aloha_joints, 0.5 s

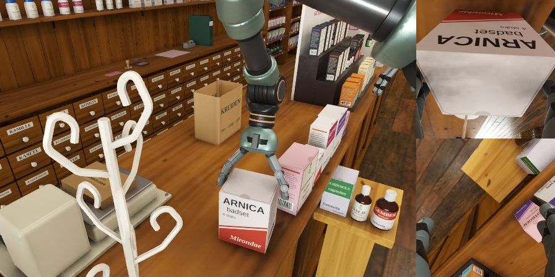R joints 57 0 59 0 -116 -90, 656 -236 223, 0 0 -100, 0 100 0, 126, tips 0 -75 146, 12 74 147, -12 74 147. L joints -43 128 123 96 -54 100, 305 418 141, -29 19 -94, -56 -83 1, 126, tips 0 79 143, 12 -77 145, -12 -77 145. Torso joints 939. Camera -249 625 584, 87 -16 -47, -19 -98 -1
[-0.756, 2.237, 2.153, 1.682, -0.947, 1.751, 1.00, 0.000, 0.079, 0.143, 0.012, -0.077, 0.145, -0.012, -0.077, 0.145, 0.996, 0.000, 1.023, 0.000, -2.018, -1.571, 1.00, 0.000, -0.075, 0.146, 0.012, 0.074, 0.147, -0.012, 0.074, 0.147, 0.939]

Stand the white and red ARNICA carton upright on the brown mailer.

[-0.764, 2.233, 2.153, 1.670, -0.944, 1.757, 0.91, 0.000, 0.064, 0.149, 0.012, -0.063, 0.150, -0.012, -0.063, 0.150, 0.996, 0.000, 1.024, 0.000, -2.019, -1.571, 1.00, 0.000, -0.075, 0.146, 0.012, 0.074, 0.147, -0.012, 0.074, 0.147, 0.939]
